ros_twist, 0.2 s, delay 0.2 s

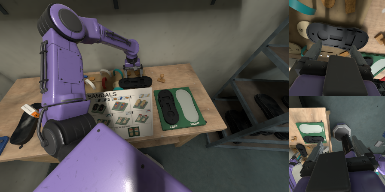R 420 -260 449, 0 0 -100, -62 -78 0, 94. L 529 413 108, 0 0 -100, 63 -78 0, 94. Base. Head 34 55. Camera 110 40 650, 47 32 -82, 56 -83 0

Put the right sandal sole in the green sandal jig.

right_twist: {linear: {x: 0.000, y: 0.000, z: 0.000}, angular: {x: 0.00, y: 0.00, z: 0.00}}
right_gripper: {position: 0.094}
left_twist: {linear: {x: 0.001, y: -0.001, z: 0.000}, angular: {x: 0.00, y: 0.00, z: -1.65}}
left_gripper: {position: 0.094}
cmd_vel: {linear: {x: 0.000, y: 0.000}, angular: {z: 0.00}}
head: {pan: 0.00, tilt: 0.00}
